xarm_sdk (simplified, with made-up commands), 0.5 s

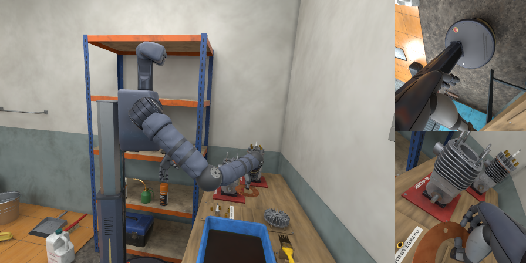R 586 -81 133, 0 0 -100, 37 93 0, 13, tips 17 26 107, 17 65 108, 6 44 66, -10 42 59, -21 41 53. L 199 150 119, 26 -88 -40, 57 -20 80, 96, tips 15 12 123, 21 -106 124, 4 -106 125, -13 -107 122, -28 -104 102. Base. Camera 116 -969 602, 20 96 -18, 98 -19 5
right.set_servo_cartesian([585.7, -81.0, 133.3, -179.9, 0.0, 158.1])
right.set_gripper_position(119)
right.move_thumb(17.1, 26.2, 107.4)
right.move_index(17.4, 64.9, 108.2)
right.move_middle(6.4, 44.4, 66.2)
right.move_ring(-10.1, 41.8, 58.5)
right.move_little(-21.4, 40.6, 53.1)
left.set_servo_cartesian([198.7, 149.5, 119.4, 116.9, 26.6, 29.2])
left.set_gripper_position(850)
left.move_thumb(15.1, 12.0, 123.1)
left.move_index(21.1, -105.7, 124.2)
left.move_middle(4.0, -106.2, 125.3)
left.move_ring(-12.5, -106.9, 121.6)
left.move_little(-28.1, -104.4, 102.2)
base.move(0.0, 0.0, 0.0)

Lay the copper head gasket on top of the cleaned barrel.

right.set_servo_cartesian([573.6, -16.0, 232.4, -179.8, -0.3, 158.2])
right.set_gripper_position(3)
right.move_thumb(17.2, 28.9, 105.5)
right.move_index(17.6, 61.1, 107.0)
right.move_middle(6.4, 44.4, 66.4)
right.move_ring(-9.8, 42.5, 58.7)
right.move_little(-21.6, 41.1, 52.5)
left.set_servo_cartesian([198.6, 149.6, 119.2, 116.9, 26.6, 29.2])
